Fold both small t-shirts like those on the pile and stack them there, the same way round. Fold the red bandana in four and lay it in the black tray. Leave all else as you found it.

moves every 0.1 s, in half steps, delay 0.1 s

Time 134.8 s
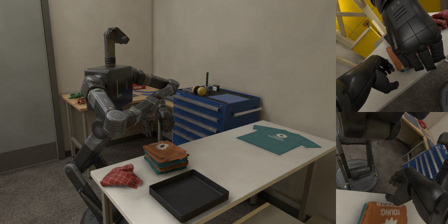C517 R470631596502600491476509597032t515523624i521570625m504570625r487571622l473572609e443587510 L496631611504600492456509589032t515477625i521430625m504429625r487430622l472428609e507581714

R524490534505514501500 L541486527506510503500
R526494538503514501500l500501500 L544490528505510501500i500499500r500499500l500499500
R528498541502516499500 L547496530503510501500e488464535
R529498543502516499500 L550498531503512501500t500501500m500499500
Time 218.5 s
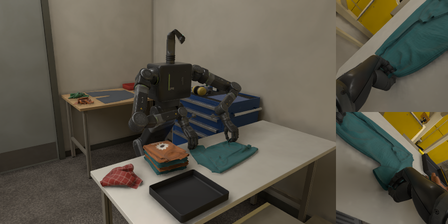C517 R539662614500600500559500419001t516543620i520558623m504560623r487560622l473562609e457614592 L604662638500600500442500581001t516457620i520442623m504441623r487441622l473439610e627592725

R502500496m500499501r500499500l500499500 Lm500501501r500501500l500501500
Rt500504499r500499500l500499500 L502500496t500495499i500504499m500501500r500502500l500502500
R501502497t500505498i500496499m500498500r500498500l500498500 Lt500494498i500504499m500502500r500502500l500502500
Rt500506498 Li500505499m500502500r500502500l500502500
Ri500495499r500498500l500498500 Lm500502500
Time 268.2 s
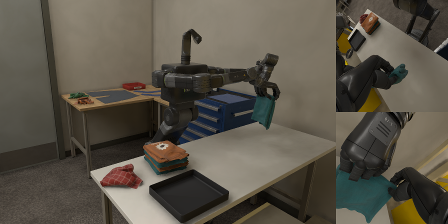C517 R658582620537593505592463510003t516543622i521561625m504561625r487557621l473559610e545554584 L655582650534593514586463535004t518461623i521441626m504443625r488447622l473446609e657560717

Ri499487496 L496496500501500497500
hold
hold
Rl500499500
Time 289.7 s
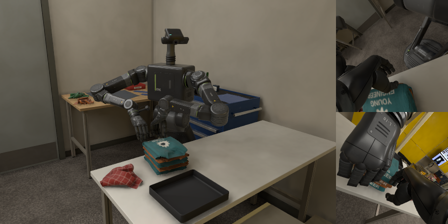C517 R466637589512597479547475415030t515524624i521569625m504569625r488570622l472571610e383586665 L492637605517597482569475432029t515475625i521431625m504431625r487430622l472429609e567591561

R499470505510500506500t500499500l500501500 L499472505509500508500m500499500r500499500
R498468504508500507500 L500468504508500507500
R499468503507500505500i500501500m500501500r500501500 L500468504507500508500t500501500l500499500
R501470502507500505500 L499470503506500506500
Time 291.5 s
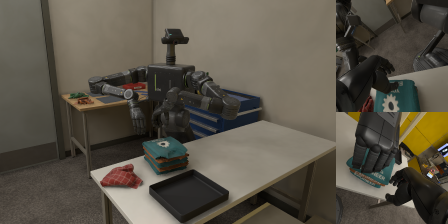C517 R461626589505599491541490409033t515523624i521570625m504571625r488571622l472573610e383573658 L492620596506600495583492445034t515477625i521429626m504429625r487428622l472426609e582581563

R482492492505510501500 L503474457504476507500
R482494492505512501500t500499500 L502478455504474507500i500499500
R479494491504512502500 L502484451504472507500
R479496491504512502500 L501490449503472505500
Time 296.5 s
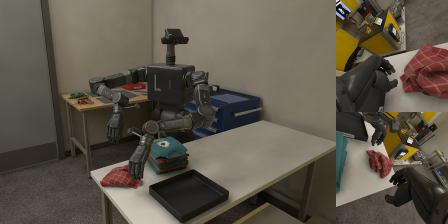C517 R433631568500600501484501401039t515520624i521574625m504574625r487575622l472576610e386573653 L462651506500600500542500591015t516466623i521437625m504435625r487434622l472432609e545596561

L498546504
L501526502
Lt500501500
L501498502
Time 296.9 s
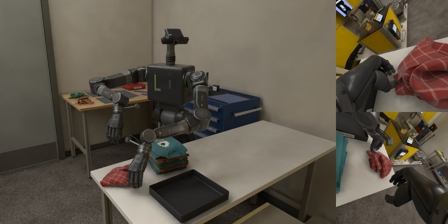C517 R433631568500600501484501401039t515520624i521574625m504574625r487575622l472576610e386573653 L462660506500600500541500591022t515472624i521435625m504435625r487434622l473432609e543599563

hold
hold
L501502502e498494497
L501506502
L501508502
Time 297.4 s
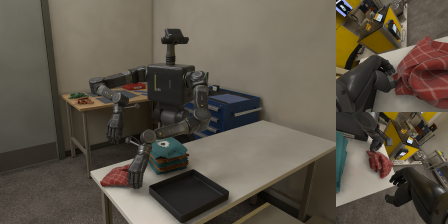C517 R433631568500600501484501401039t515520624i521574625m504574625r487575622l472576610e386573653 L462660506500600500541500591022t515472624i521434625m504435625r487434622l473432609e543598562

L499506503t500498500i500502500m500502500r500502500l500502500
L500502504t500497499i500501500m500501500r500505500l500505500
Lt501492498i500503499m500501499l500505500
L503500505t500498500i500503500m500502500r500501500l500502500
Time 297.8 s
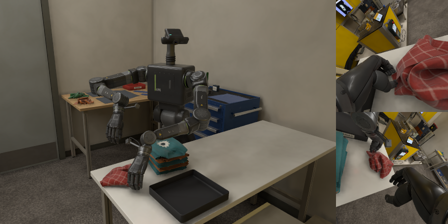C517 R433631568500600501484501401039t515520624i521574625m504574625r487575622l472576610e386573653 L462661507500600500541500591019t515470624i521436625m504436625r487437622l472435609e543598563

L503498505t500497500i500502500m500501500r500502500l500502500
L504498507t501492498i500504499m500502500l500502500
L502498508t501486496i500507498m500504499r500503500l500503500
L501498506t501488496
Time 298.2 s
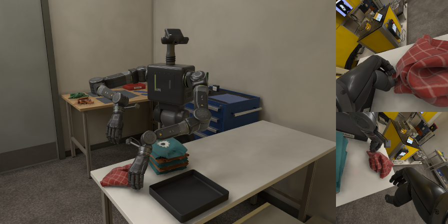C517 R433631568500600501484501401039t515520624i521574625m504574625r487575622l472576610e386573653 L462662507500600500541500591008t516462622i521440624m504438625r487440622l472438609e544599563

L501498506i499505499m500504499r500502500l500502500
L503498505t500496499r500503500l500502500
L503496505i500504499m500502500l500502500
Li500504499m500502500r500502500l500502500
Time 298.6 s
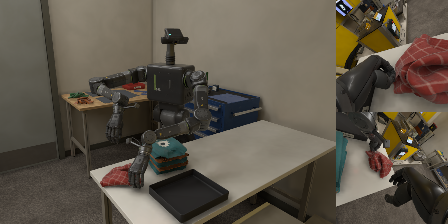C517 R433631568500600501484501401039t515520624i521574625m504574625r487575622l472576610e386573653 L463662508500600500541500591000t516454620i520444624m504442624r487443622l472441609e545599563

Lt499510505i500497502m500499502r500500499l501500500
L499498503t500510503i500496501m500497501r500501500l500501500
Lt500500501i500501500m500500501r500502500l500502500
Lt501488496i500506498m500504499r500503500l500503500
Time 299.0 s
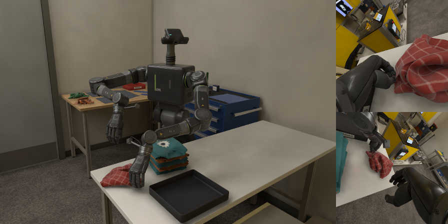C517 R433631568500600501484501401039t515520624i521574625m504574625r487575622l472576610e386573653 L463661508500600500541500591005t515462623i521442625m504441625r487444621l472442609e545599563

Lt502485495i500508498
Lm500504499
L501498502r500501500l500501500
Lt501492497i499506498
Ll500501500
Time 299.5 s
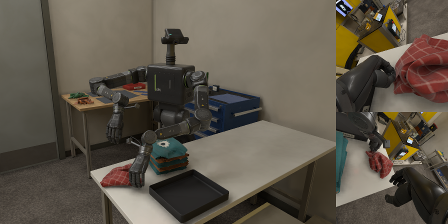C517 R433631568500600501484501401039t515520624i521574625m504574625r487575622l472576610e386573653 L463661509500600500541500591000t515453622i520445624m504446624r487448621l472446609e545599563

Lr500501500
L501496502t502491497i500507498l500501500
L501492502m500502499
L501486502
L500480504t502491496i499508497r500501500l500501500
L500476504m501502499
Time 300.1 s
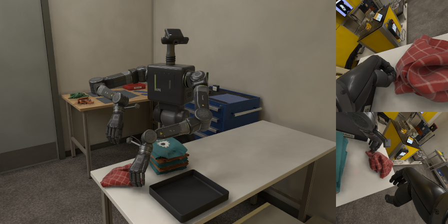C517 R433631567500600501484501401039t515520624i521574625m504574625r487575622l472576610e386573653 L463660509500600500541500591000t515453622i521445625m504447624r487449621l472447609e545598562

L500474504
L500478504
L500488504
Lt500506503i500501501m499499502r500502500l500503500
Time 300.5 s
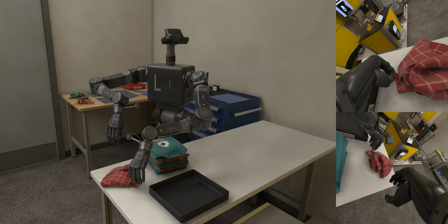C517 R433631568500600501484501401039t515520624i521574625m504574625r487575622l472576610e386573653 L463656509500600500541500591000t515453622i521444625m505447624r487449621l472447609e546597562

Lt500504503i500504501m499502502r500500501l500500499
Li500505500m500503501r500499500l500499500
Lt501495499i500505498m500502499r500499500
Lt501490496i500506497m500503498l500499500
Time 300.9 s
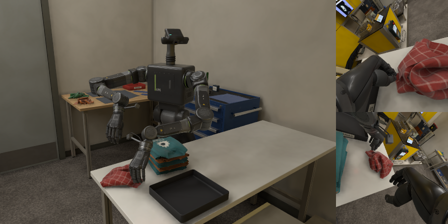C517 R433631568500600501484501401039t515520624i521574625m504574625r487575622l472576610e386573653 L463656509500600500541500591000t515458625i521447626m504449626r487449622l472447609e546597562

Lt501495499i500503499m500501500
Lt501496499i500504499m500501500
hold
Lt501497499i499503499
L501498502t501501499i499500499m500498500r500497500l500497500
Lt500505500i500497500m500495500r500494500l500495500
Lt500506500i500496500m500495500r500494500l500494500
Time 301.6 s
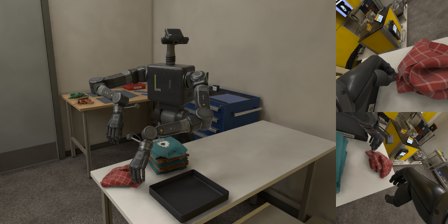C517 R433631568500600501484501401039t515520624i521574625m504574625r487575622l472576610e386573653 L463656509500600500541500591000t515458624i521446626m504448625r487447622l472445609e546597562

Li500497500
hold
hold
hold
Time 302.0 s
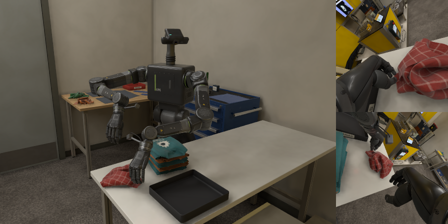C517 R433631568500600501484501401039t515520624i521574625m504574625r487575622l472576610e386573653 L463656509500600500541500591005t515463625i521443626m504443625r487442622l472440609e546597562

Lt500503500i500498500m500497500r500497500l500497500
hold
Li500498500
hold
L501498502t501503500i500497500m500497500r500497500l500498500
hold
L501500502r500498500
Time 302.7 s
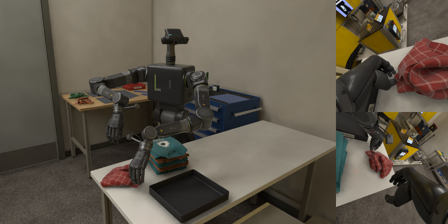C517 R433631568500600501484501401039t515520624i521574625m504574625r487575622l472576610e386573653 L463656509500600500541500591013t515467624i521439626m504439625r487438622l472437609e546597562

Lt500501500
Lt500503500i500497500m500497500r500498500l500497500
hold
Lr500498500
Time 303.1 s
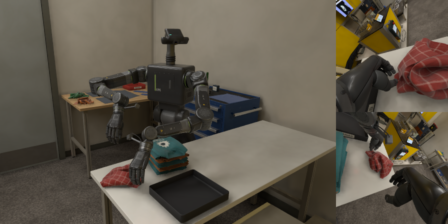C517 R433631568500600501484501401039t515520624i521574625m504574625r487575622l472576610e386573653 L463657509500600500541500591018t515470624i521437626m504436625r487436622l472434609e546597562

hold
Lt500503500i500497500m500497500r500497500l500497500
hold
L501498502
hold
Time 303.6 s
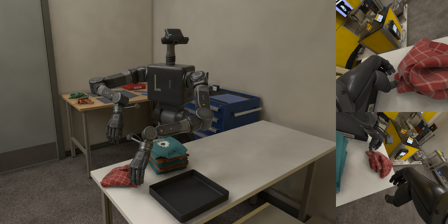C517 R433631568500600501484501401039t515520624i521574625m504574625r487575622l472576610e386573653 L463657509500600500541500591026t515474625i521433626m504432625r487432622l472430609e546597562

Lt500503500i500497500m500497500r500497500l501497500
hold
L500500500l500498500
hold
L499498503t500503500i500497500m500498500r500497500l500497500
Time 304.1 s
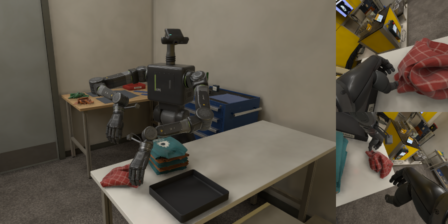C517 R433631568500600501484501401039t515520624i521574625m504574625r487575622l472576610e386573653 L463657509500600500541500591032t515476624i521430626m504430625r487430622l473428609e546598562

hold
Li500498500
L501498502
Lt500503500i500497500m500497500r500497500l500497500
hold
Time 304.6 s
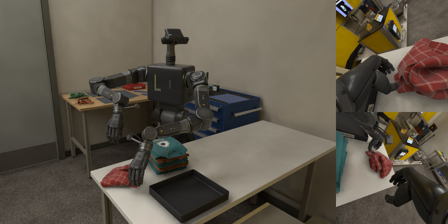C517 R433631568500600501484501401039t515520624i521574625m504574625r487575622l472576610e386573653 L463657509500600500541500591037t515479624i521427626m504428625r487427622l473425609e546598562

L501498502i500498500
hold
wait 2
L500506504
L499514505
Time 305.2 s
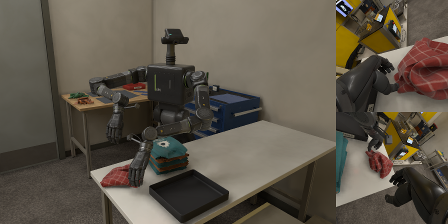C517 R433631568500600501484501401039t515520624i521574625m504574625r487575622l472576610e386573653 L463657509500600500541500591042t515481624i521425626m504425625r487424622l473422609e546598562

L497520506
L498516504
L501512502
L501506502t500499500i500501500r500503500l500503500
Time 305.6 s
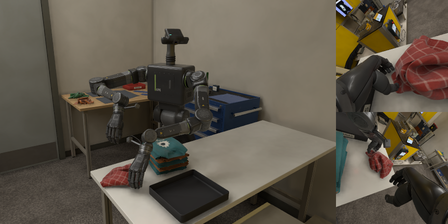C517 R433631568500600501484501401039t515520624i521574625m504574625r487575622l472576610e386573653 L463661509500600500541500591042t515481624i521425626m504425625r487424622l473422609e545599563

L503502505t501494499i500503499m501502499r500507500l500507500
Lt500497500i500503500m500503500r500502500l500502500
L504502507t501497500m500501500r500504500l500504500
L504502507t501493499i500504500m500501500
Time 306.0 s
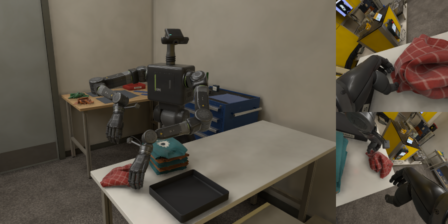C517 R433631568500600501484500401039t515520624i521574625m504574625r487575622l472576610e386573653 L463661510500600500541500591037t515479624i521427625m504427625r487428622l473427609e545600563

L504502507t500497500m500504500r500502500l500502500
L504502507t501497500m500502500r500503500l500503500
L504502507t501491498i500506499m500503499r500504500l500503500
L505502509t501485496i500509498m500505499r500504500l500504500
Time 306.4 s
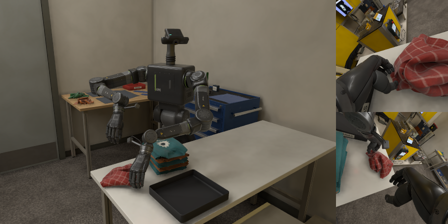C517 R433631568500600501484501401039t515520624i521574625m504574625r487575622l472576610e386573653 L463661511500600500541500591028t515474624i521431625m504430625r487432622l472430609e546600563

hold
L504500507t501491498i500506499m500504499r500503500l500503500
L504498507i500504500m500503500r500503500l500503500
L502498508t500497500i500503500m500503500r500503500l500503500
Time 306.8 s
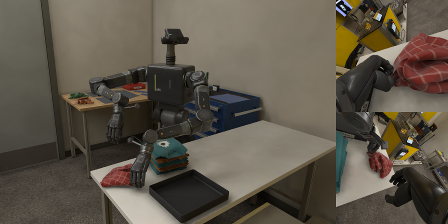C517 R433631568500600501484501401039t515520624i521574625m504574625r487575622l472576610e386573653 L464662512500600500541500591007t516459620i521440623m504435624r487436622l472434609e547600563

L502498508t500497500i500503500m500503500r500503500l500503500
L502498508t500497499i500504499m500503499r500503500l500503500
L504498507t500496499m500503500r500503500l500503500
L503498505i500504499m500503500r500503500l500503500
